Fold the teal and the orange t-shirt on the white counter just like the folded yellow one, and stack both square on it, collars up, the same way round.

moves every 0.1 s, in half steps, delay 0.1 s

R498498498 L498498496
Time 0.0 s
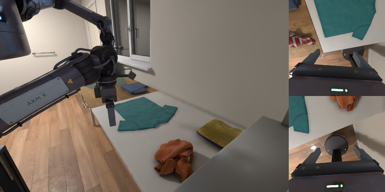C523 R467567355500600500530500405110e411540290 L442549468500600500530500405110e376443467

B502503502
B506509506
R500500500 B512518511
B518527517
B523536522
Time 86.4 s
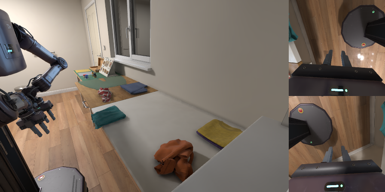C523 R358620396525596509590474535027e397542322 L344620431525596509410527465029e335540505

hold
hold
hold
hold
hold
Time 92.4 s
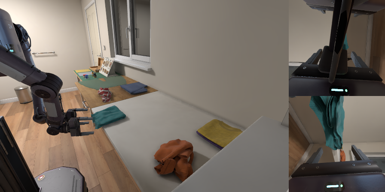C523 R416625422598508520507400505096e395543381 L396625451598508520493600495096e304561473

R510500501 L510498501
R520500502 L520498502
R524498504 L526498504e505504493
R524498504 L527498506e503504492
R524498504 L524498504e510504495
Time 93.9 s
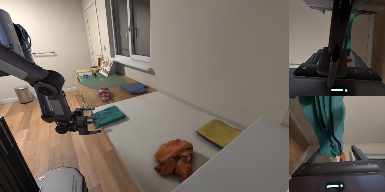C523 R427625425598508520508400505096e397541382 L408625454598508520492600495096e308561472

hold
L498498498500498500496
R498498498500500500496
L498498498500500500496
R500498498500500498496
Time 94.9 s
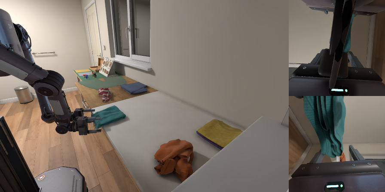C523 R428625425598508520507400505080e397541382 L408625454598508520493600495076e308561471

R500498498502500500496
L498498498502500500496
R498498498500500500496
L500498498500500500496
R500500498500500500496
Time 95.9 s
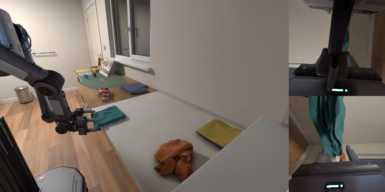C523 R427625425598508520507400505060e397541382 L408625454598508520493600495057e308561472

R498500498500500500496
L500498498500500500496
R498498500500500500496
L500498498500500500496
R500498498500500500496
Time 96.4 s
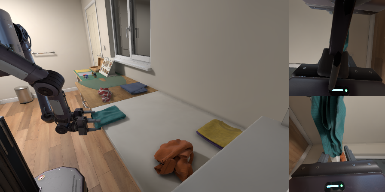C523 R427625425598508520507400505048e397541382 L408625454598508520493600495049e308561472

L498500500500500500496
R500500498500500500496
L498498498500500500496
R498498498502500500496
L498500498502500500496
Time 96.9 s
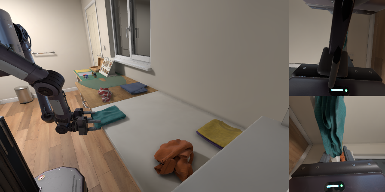C523 R428625425598508520508400505040e397541382 L408625454598508520492600495037e308561472

R500498498500500500496
L500498498500500498496
R500498500500500500496
L500498498500500500496
R498498498500500498496
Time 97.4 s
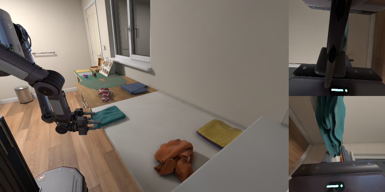C523 R428625425598509520508400505028e397541382 L408625454598508520493600495029e308561471

R498500498 L498498500500500500496
R498500498500500500496
L498500498500500500496
R500498498500500500496
L500498498500500500496
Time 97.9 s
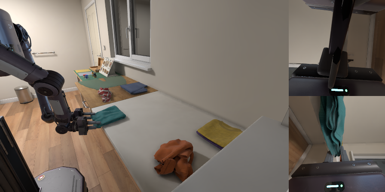C523 R427625425598508520507400505020e397541382 L408625454598508520493600495017e308561471

R498498498500500500496
L500498498500500500496
R498500498500500500497
R500500498 L498500498500500500497
R500498498500500500497
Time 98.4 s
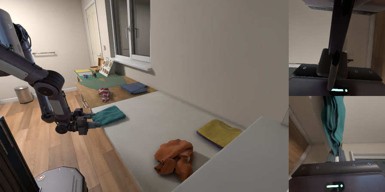C523 R427625425598508520507400505010e397541382 L408625454598508520493600495011e308561471

hold
hold
hold
R498500498500500500497
hold
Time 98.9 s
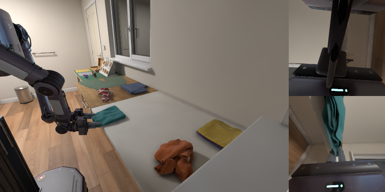C523 R428625425598508520507400505007e397541382 L408625454598508520493600495009e308561471

hold
hold
hold
hold
L500498498
hold
hold
hold
hold
L500500500
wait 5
R502478502498502502500 L502478500498500502500
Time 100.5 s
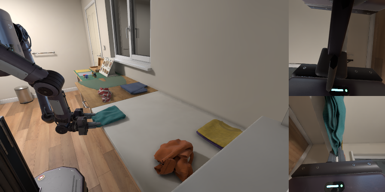C523 R427625425598508520507400505007e397541382 L409625454598508520493600495009e309561471

R506458503497502506500 L504456502497500506500
R508448503497500506500 L506448503497502508500
R506450503497500506500 L507448505497502508500
R509450505495500507500 L506450503495500507500
R510450505495500507500 L508450503495500507500
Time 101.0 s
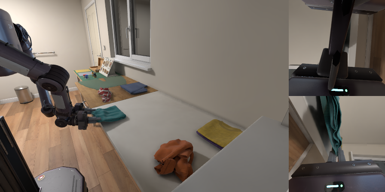C523 R429615426597514519513401508007e406534378 L410615455597514519487599492009e305558483

R510452505497500506500e530476475 L510450505495500509500
R512452505495500507500e528478473 L513450507495500509500
R515452507495500509500e528474471 L515452507495502507500e505480538
R515452509495500509500 L515452509495500507500
R515454509495500507500 L515452509495500507500
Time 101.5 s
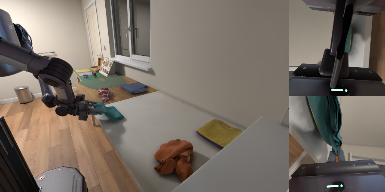C523 R433602428596523518520403513007e415526371 L413602457596522518480597487009e304552493

R517452507495500507500 L515452507495500507500
R517452507495500507500 L517452507495500509500
R517452507497500506500 L517452507495500509500
R515456507495500509500 L517452507497500508500
R514454505495500509500 L514452505495500507500
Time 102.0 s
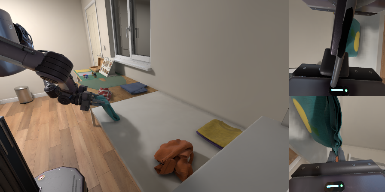C523 R437589431594530517527405518007e420521362 L418589459594531517472594482009e304548500

R516452503495500507500 L516450505495500507500
R518450502497500506500 L518450502497500506500
R520448498496500504500 L522448498497500506500e521490514
R522446494496500504500 L524446494497500506500e525492512
R523450492497500506500 L523448492497500506500
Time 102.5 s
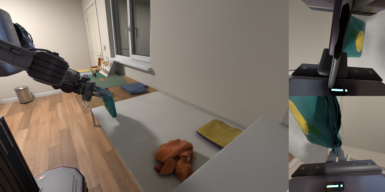C523 R443576432591537516534408522007e422520352 L424576461591538516466591478009e307545505

R525452488497500506500 L523452486496500504500
R521460484496500504500 L520462482496500504500
R518468480496500504500 L518472478496498504500
R516476478498498504500 L516476474496496504500
R516482474498494502500 L516482473498494502497
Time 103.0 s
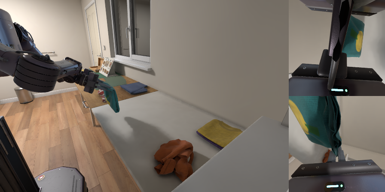C523 R449564429589543514539411525007e420522341 L430564457589543515462589475009e314546504

R517484470498494500500 L515484469500494500505
R519484468500494500500 L517486464500494500500
R521484464500492500500 L517486460498492502500
R523486460498492500500 L516488456498492502500
R522488458498494502500 L516490450500494502500
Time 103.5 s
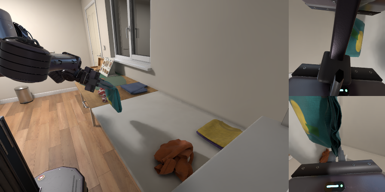C523 R454560420588544520538412529007e424509332 L435560448588544519462588471009e327551493

R524490456498494502500 L515490446500494500500
R526492450498494502500e502362496 L515490442498494500500e547516419
R525492448498494502500e490366501 L515492442498492500500e527522403
R522494452498496500500e482396498 L509494449e512520407
R518496456498496500500e480440480 L506496455500496502500e503512421
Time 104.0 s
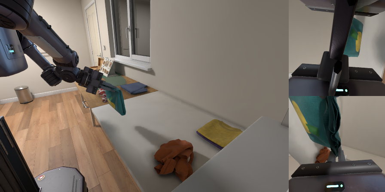C523 R462558408585546525538413532007e424476329 L440558434586545524463587468009e341556473

R515500463498496502500e476502432 L507498461500496502500e502508430
R512498475e479530428 L504498474e500504454
R505498488e489522463 L499498488
Re500506496
hold
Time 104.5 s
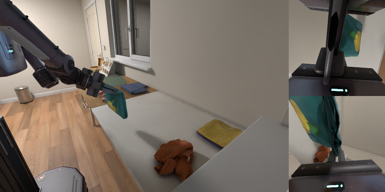C523 R466558399584547526538413533007e419472317 L442558424585546527463587468009e341558457

hold
hold
hold
L496498498
hold
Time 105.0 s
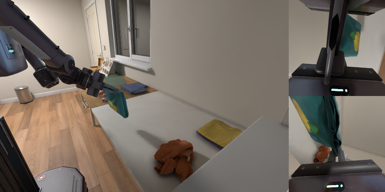C523 R466558399584547526537413533007e419472318 L442558425585546526463587467009e341558458

hold
hold
hold
hold
hold
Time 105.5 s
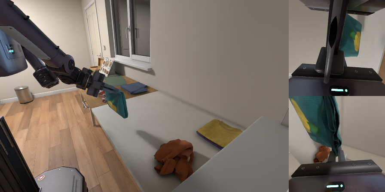C523 R466558400584547526537413533007e419472318 L442558425585546526463587467009e340558458

hold
hold
hold
hold
hold
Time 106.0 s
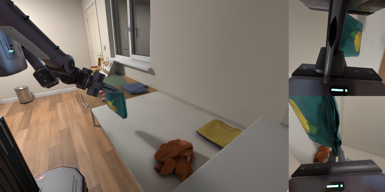C523 R466558399584547526537413533007e419472318 L442558425585546526463587467009e340558458

hold
hold
hold
hold
hold
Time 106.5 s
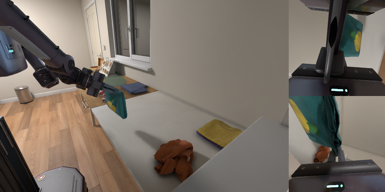C523 R466558399584547526537413533007e419472318 L442558425585546526463587467009e340558458

hold
hold
hold
hold
hold
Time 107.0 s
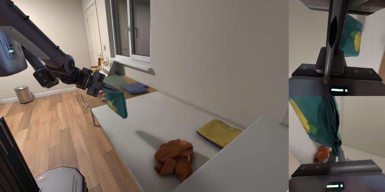C523 R466558399584547526537413533007e419472318 L442558425585546526463587467009e340558458

hold
hold
hold
hold
hold
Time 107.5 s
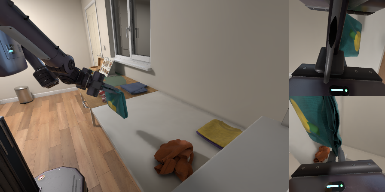C523 R466558399584547526537413533007e419472318 L442558425585546526463587467009e340558458

hold
hold
hold
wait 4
Re499510494
Re494528476
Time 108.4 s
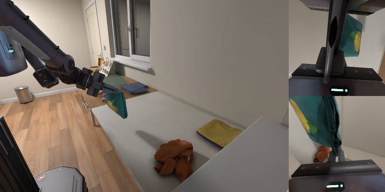C523 R466558399584547526537413533007e419472318 L442558425585546526463587467009e340558458

Re489546463
Re487550463
Re485550465
Re485550469
Re484548475 Le502500502
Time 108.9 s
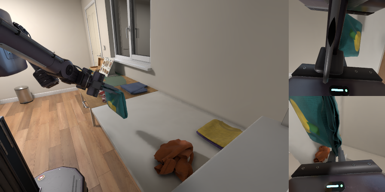C523 R466558399584547526538413533007e416483309 L442558425585546526463587467009e340558458

Re482544478
Re482542480
Re485540485
Re485536487
Re483538487
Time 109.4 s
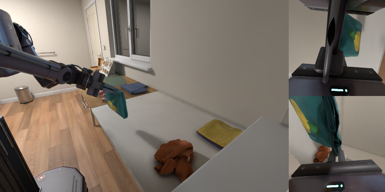C523 R466558399584547526537413533007e411496303 L442558425585546526463587467009e341558458

Re483540489
Re483538491
Re481536492
Re481536494
Re482536496
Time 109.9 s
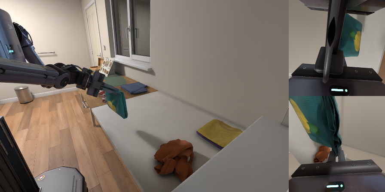C523 R466558399584547526537413533007e406506300 L442558425585546526463587467009e341558458

Re480538496
Re480538498
R496500500e478538498
Re476542500
Re474544502
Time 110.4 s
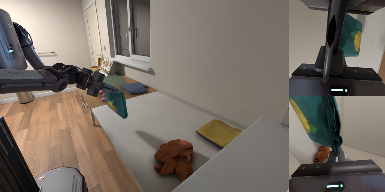C523 R466558399584547527537413533007e401516299 L442558425585546526463587467009e341558458

Re472544502
Re468546507
Re465548509
Re463552511
Re465548513
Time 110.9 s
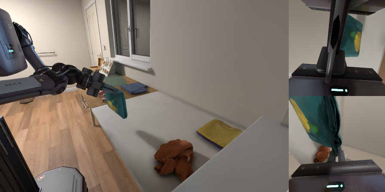C523 R466558399584546527537413533007e392528300 L442558425585546526463587467009e341557458

hold
hold
hold
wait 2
R496498500
R496498502 L498498502
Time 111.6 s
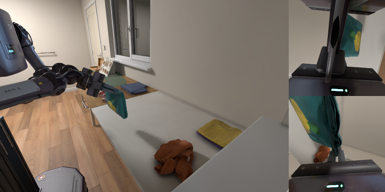C523 R466558399585546527537413533007e388534301 L442558425585546526463587467009e341558458

R509498511498498500500 L507498511498498500500e495502492
R524500524496498502500 L520498522496496502500e499500492
R531500529496498502500 L529500528496496502500
R531500531496496502500 L533500529496496502500
R531500531496496504500 L529500528494498503500
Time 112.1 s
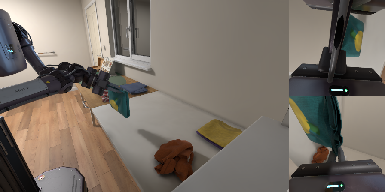C523 R471558404584548527538415536007e389537306 L447558429583548528462586465009e341557457

R531498529496496504500 L526498526494498503500
R529498530496496502500 L526498526496496502500
R531498529496496502500 L529498528496496502500
R533498529496496502500 L531498527496498504500
R533498529496498502500 L529498528496498504500
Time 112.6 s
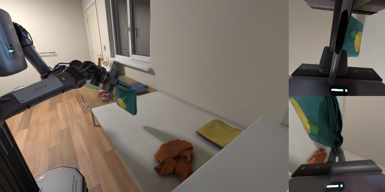C523 R481558412581552528539417540007e393543317 L456559437581552528461583460009e344556458

R531500529496498502500 L529498528496496502500
R529498530496496502500 L526500526496496502500
R518498518 L516498517
hold
R496496500500500500500 L496496500
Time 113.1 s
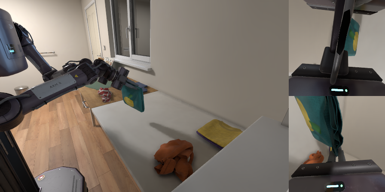C523 R489559418579554528540419543007e397545327 L464559442579555529460581457009e347554457

hold
R496498502
hold
L498498504
L498498504
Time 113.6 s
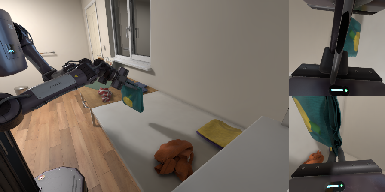C523 R489559418579554529540419543007e397545327 L464559442579554529460581457009e347554457

hold
L496498502
hold
hold
hold
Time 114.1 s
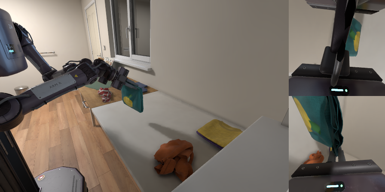C523 R489559418579554529540419543007e397545327 L464559443579554529460581457009e347554457

B502499499
B506497498
B512495496
B518492494
B524490492
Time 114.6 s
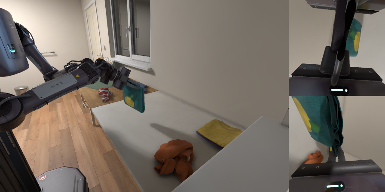C523 R492558417579554528540419542007e400545327 L467558441579554528460581457009e350554457

B529487490
B534485488
B538483487
B541481486
B544480485
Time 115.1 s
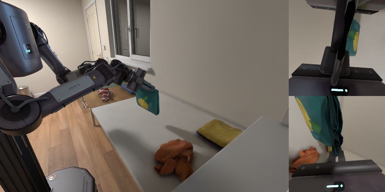C523 R513559408580554524542419541007e415545323 L489559434580554525458581459009e371554455

B547479484
B549478483
B550477483
B550477483
B550478483
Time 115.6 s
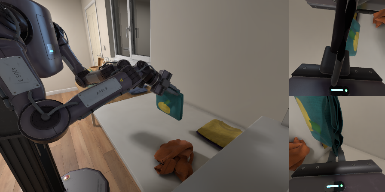C523 R543559394582554519545419538007e439545315 L521559421582554520455581462009e403554450

B549478483
B547479483
B544480484
B541482486
B537483487
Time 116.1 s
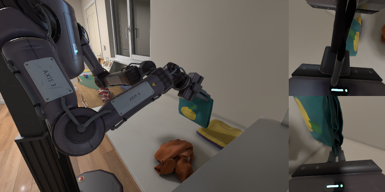C523 R571559378583554514547419535007e462545305 L551559406583555514453581465009e435554442

L494496503 B533485489
B529487490
B524490492
B518492494
B511495496
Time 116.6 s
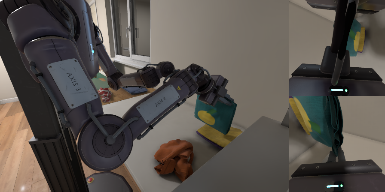C523 R588559367583554511548419533007e477545298 L568559396583555511451581467009e456554436

B505497498
hold
hold
hold
hold
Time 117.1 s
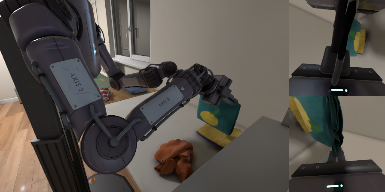C523 R589558366584554510548419533007e480545297 L570558395583554511451581467009e460555435

hold
hold
hold
hold
hold
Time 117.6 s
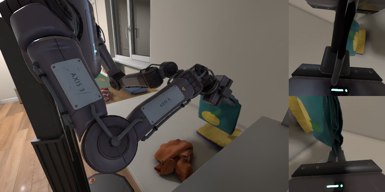C523 R590559365583554510548419533007e480545297 L570559395583554511451581467009e460554435

R496498502
hold
hold
hold
hold
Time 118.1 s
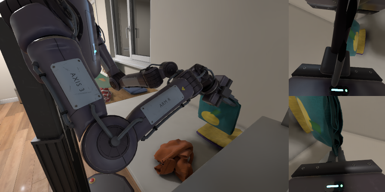C523 R589559366583554510548419533007e480545297 L570559395583554511451581467009e460554435

hold
hold
hold
hold
hold
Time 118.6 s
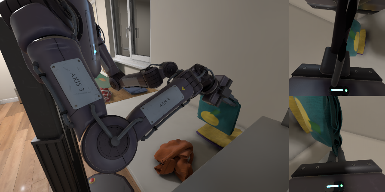C523 R589559366583554510548419533007e480545297 L570559395583554511451581467009e460554435

hold
hold
hold
hold
R498508496498502500500 L496508496498502500500
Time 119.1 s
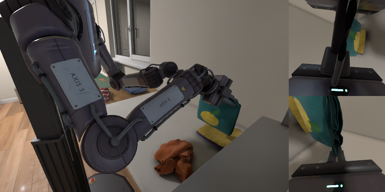C523 R589559366583554510548419533007e480545297 L570559395583554511451581467009e460554435

R497518492498504498500 L497518492498504498500
R499520492498504498500 L497522490498506498500
R499520492496504498500 L495520492498506498500
R497520494496506498500 L495520494496506498500
R496522496 L496520496496504498500
